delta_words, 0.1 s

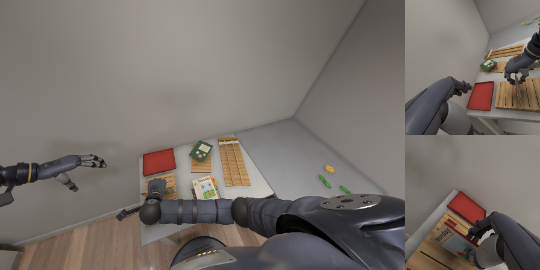R -217 664 239, -4 99 16, -27 -16 95, 13, tips 15 33 124, 24 60 125, 6 61 125, -10 40 66, -22 39 60. L -434 490 234, 23 97 8, -64 21 -74, 96, tips 15 12 123, 21 -106 124, 4 -106 125, -13 -107 122, -28 -104 102. Base. Camera 771, 0 74 68, 100 0 0

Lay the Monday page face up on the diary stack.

R right 0 close 6t500504500i500496500m500495500r500500500l500500500 L right 0 B500500500
